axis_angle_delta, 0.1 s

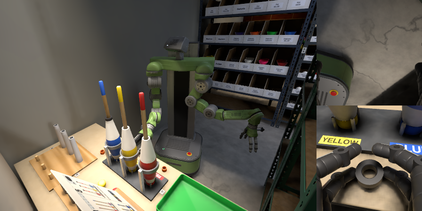R 597 -141 641, 88 -16 -44, -17 -98 0, 12, tips 19 -17 144, 18 11 142, -18 24 146, -18 -24 146. L 187 561 513, 0 0 -100, 94 33 0, 126, tips 18 74 147, 18 -74 147, -18 -74 147, -18 74 147. Base. Camera 1274 258 1341, -84 -31 -45, -32 95 -5

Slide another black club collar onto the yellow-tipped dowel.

right position: 0.1 0.1 4.2; gripper: 0.2; thumb: 0.0 0.0 0.1; index: 0.0 0.2 0.1; middle: 0.0 -1.2 -0.3; ring: 0.0 1.2 -0.3
left position: 0.0 0.0 0.0
base: 0.0 0.0 0.0
